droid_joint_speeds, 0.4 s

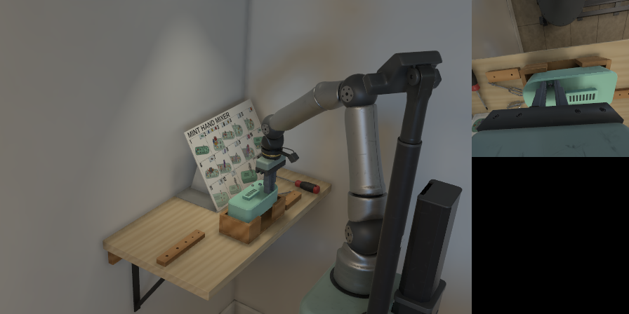R joints 43 15 25 116 -8 50 -11, 438 -155 130, 0 0 -100, 4 100 0, 15. Torso joints 529. Base. Camera -376 1331 1080, 48 -75 -44, -83 -55 4

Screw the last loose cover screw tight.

[0.38, 0.06, 0.44, 0.01, -0.17, 0.01, -2.01, 0.86, 0.001, 0.000, 0.000, 0.000]
